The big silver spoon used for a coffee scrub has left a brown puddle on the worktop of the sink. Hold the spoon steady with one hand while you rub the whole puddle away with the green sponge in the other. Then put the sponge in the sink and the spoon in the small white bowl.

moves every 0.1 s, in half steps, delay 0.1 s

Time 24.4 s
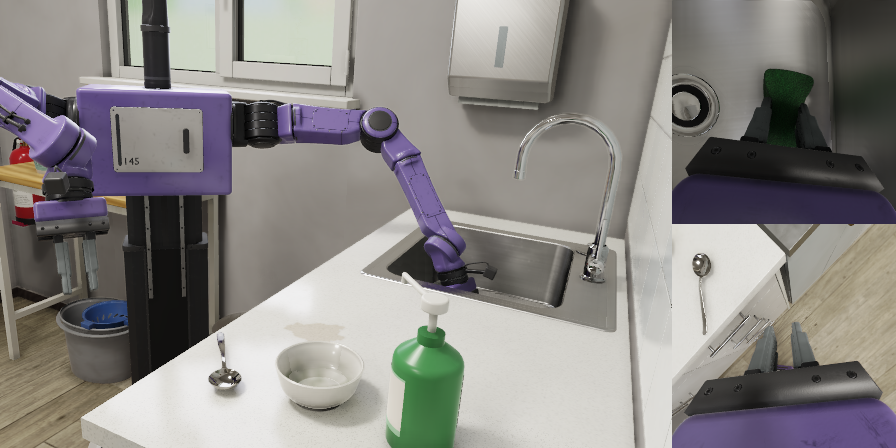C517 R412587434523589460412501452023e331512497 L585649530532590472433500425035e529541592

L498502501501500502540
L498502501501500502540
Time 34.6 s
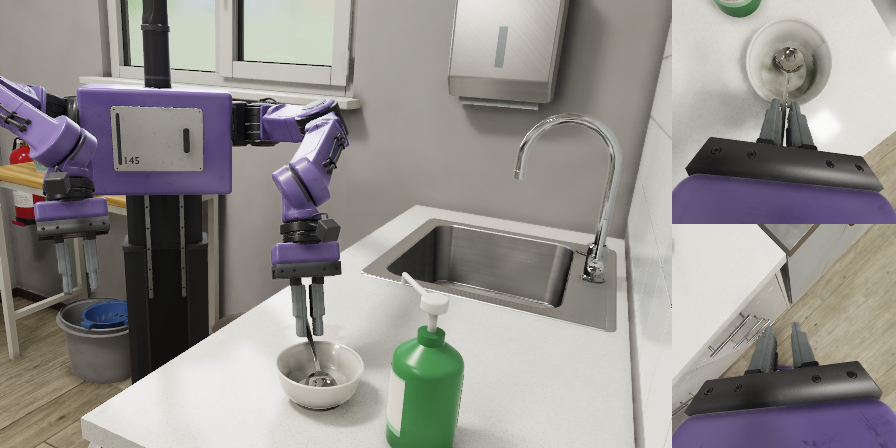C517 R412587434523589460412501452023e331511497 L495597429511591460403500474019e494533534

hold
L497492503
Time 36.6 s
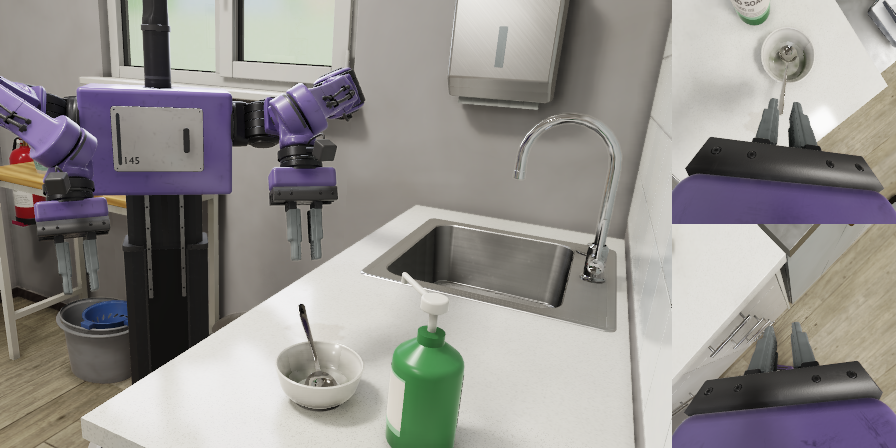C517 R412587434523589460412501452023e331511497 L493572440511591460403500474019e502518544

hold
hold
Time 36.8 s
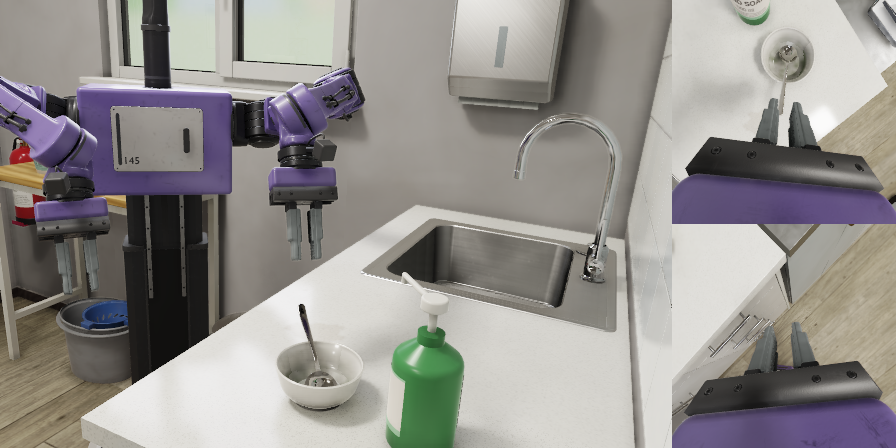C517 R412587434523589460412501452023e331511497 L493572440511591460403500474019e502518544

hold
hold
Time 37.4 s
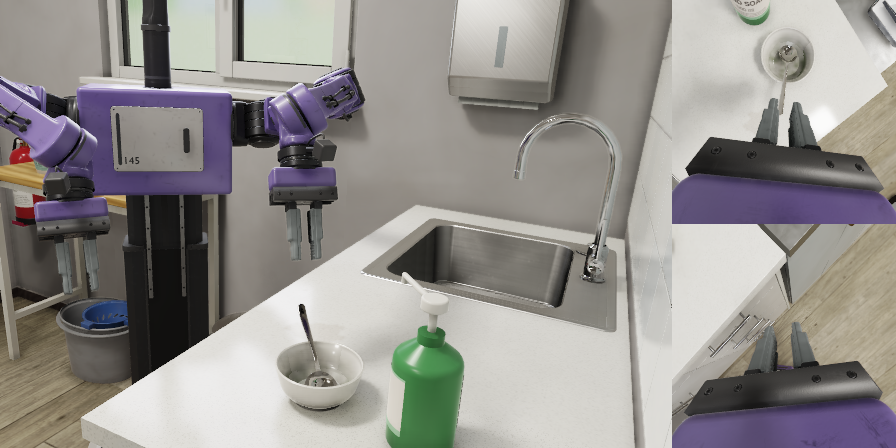C517 R412587434523589460412501452023e331511497 L493572440511591460403500474019e502518544

hold
hold
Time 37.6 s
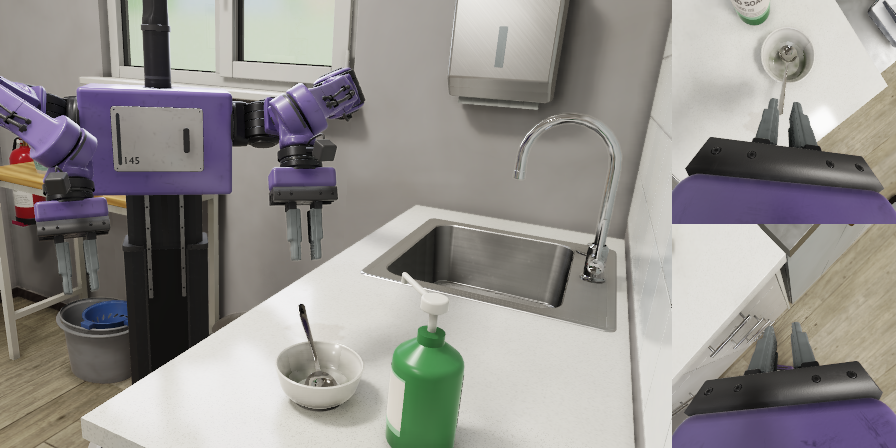C517 R412587434523589460412501452023e331511497 L493572440511591460403500474019e502518544

done
